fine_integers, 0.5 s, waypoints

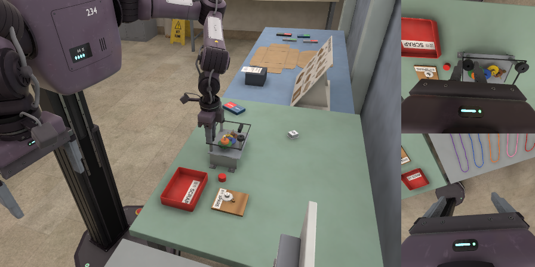R 417 -359 359, 0 0 -100, 0 -100 0, 110. L 411 192 112, 0 0 -100, -19 98 0, 26. Base. Camera 845 -512 711, -46 68 -58, 85 53 -5
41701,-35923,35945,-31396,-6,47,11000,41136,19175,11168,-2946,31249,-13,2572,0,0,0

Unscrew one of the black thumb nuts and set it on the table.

41681,-35864,35984,-31401,-5,43,11000,41013,19188,11048,-1072,31396,29,4072,1,-13,-1
